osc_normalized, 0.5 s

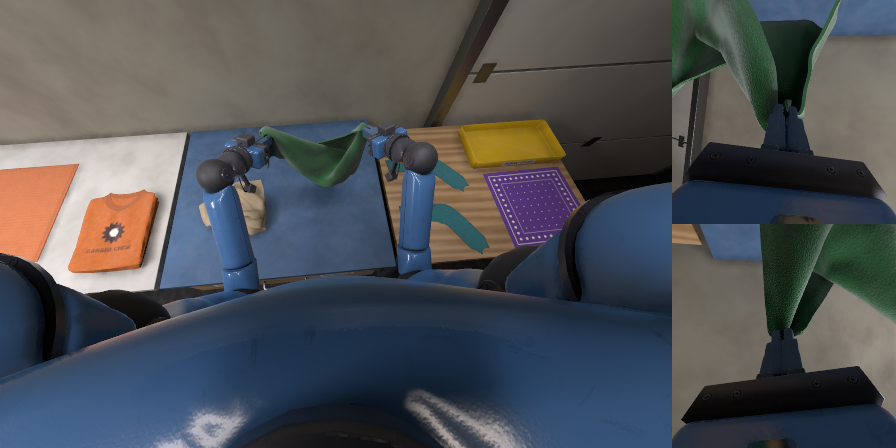R 588 -155 1192, 83 35 -42, -39 92 0, 4. L 590 148 1192, 83 -36 -42, 40 92 0, 7. Base. Head -6 67. Camera 88 -6 1704, 38 -4 -92, -11 -99 0

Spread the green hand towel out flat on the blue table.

[-0.003, -0.123, 0.002, -0.007, 0.007, 0.040, 1.00, -0.004, 0.124, 0.001, -0.009, 0.002, -0.045, 0.90, 0.000, 0.000, 0.000, 0.000, 0.000]
